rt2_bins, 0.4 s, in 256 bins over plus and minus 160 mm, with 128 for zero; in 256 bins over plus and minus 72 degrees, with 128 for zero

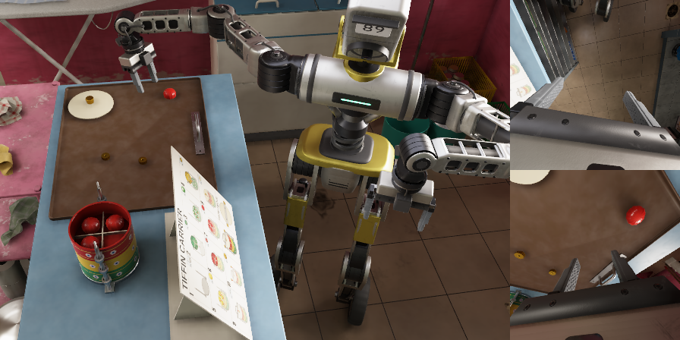R -70 -665 133, 8 24 -97, -95 30 0, 58. L 379 137 265, 0 0 -100, 0 100 0, 110. Base. Camera 1174 2 1189, -67 -16 -73, -26 96 3

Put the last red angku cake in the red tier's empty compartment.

0 65 142 93 137 125 130 120 128 128 128 128 128 128 0 128 128 128
